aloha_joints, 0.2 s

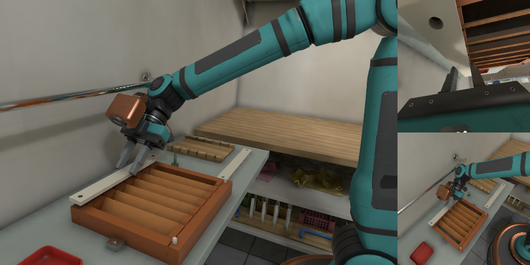R joints -18 1 118 52 63 -110, 567 333 65, -10 70 -70, -98 -19 -5, 30. Camera 96 704 345, 56 -77 -30, -80 -60 6
[-0.322, 0.017, 2.066, 0.902, 1.098, -1.916, 0.27]

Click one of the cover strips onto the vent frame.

[-0.320, 0.026, 2.066, 0.900, 1.106, -1.910, 0.00]
